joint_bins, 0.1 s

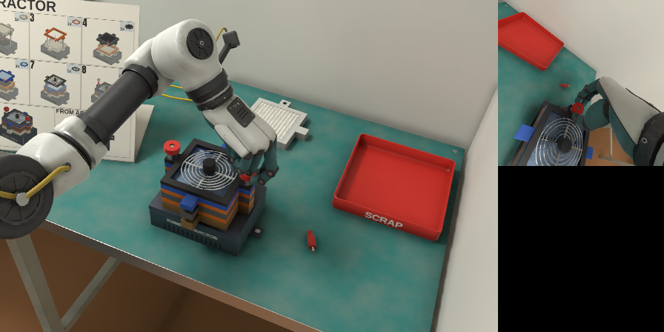R joints 23 25 75 -14 -97 83, 452 -523 145, -1 0 -100, -8 -100 0, 20, tips 15 28 124, 24 63 126, 6 63 124, -10 41 57, -21 40 52. Torso joints 451. Base. Camera -125 -735 733, 68 25 -69, 39 -92 6

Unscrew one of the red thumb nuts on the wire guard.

113 140 144 149 148 99 14 128 129 127 128 127 128 128 127 128 128 128 128 128 128 128 128 128 128 128
